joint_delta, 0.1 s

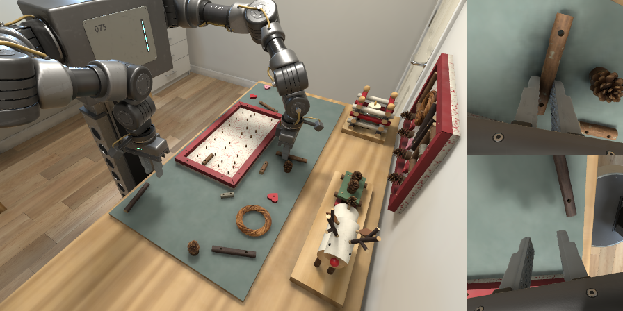R joints 103 25 -113 132 -69 -3 91, 389 -177 94, 0 0 -100, -97 -24 0, 29. L joints 94 9 -124 59 -62 19 -24, 644 186 32, 0 0 -100, 22 -98 0, 14. Torso joints 752. Base. Camera 886 -456 630, -44 59 -68, 81 59 0

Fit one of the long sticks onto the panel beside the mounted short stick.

R505581483554493479445500 L532512516541477500514486 B500500500
